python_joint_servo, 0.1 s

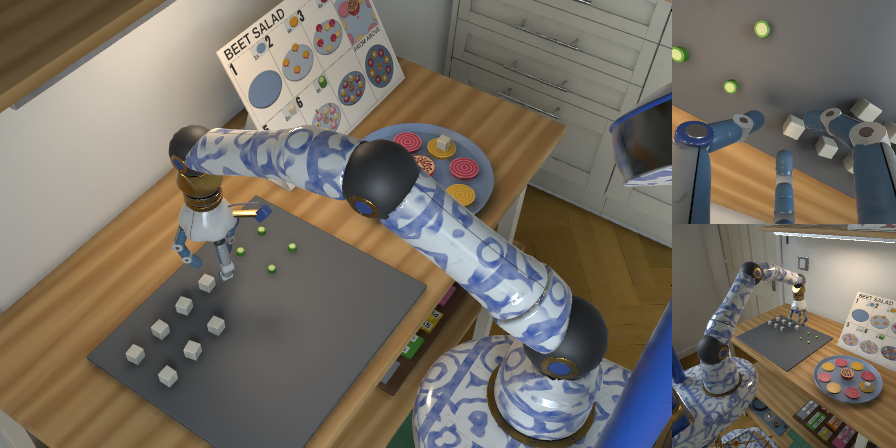R joints -17 46 -16 71 13 65 -95, 622 79 68, -1 0 -100, -9 100 0, 44, tips 0 -30 146, 26 15 146, -26 15 146. Torso joints 519. Base. Camera -30 672 1127, 38 -55 -75, -82 -57 0
arm.servo_j([-0.302, 0.804, -0.280, 1.244, 0.219, 1.133, -1.651])
arm.gripper.move(0.044)
arm.move_thumb(0.000, -0.030, 0.146)
arm.move_index(0.026, 0.015, 0.146)
arm.move_middle(-0.026, 0.015, 0.146)
torso.move(0.519)
base.move(0.000, 0.000, 0.000)

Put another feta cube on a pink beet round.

arm.servo_j([-0.320, 0.838, -0.269, 1.204, 0.221, 1.134, -1.624])
